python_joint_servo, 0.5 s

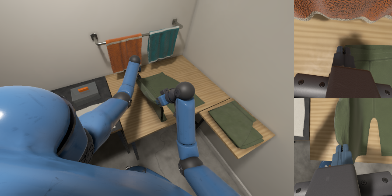R joints -34 27 114 18 -111 -12, 479 136 876, 21 49 -84, 86 -51 -9, 3. L joints 16 47 53 -13 -73 26, 750 460 759, 38 33 -87, 66 -75 0, 4. Torso joints 646. Base. Head 25 52. Camera 99 32 1405, 56 26 -79, 42 -91 0
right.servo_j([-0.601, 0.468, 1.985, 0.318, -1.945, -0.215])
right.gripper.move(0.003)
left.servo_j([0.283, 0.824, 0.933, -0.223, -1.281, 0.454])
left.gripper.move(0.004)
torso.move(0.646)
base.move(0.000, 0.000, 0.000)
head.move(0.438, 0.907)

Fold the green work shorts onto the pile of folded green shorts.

right.servo_j([-0.595, 0.468, 1.983, 0.323, -1.947, -0.216])
right.gripper.move(0.000)
left.servo_j([0.280, 0.827, 0.923, -0.227, -1.275, 0.458])
left.gripper.move(0.000)
base.move(0.020, -0.017, 0.000)
head.move(0.436, 0.906)
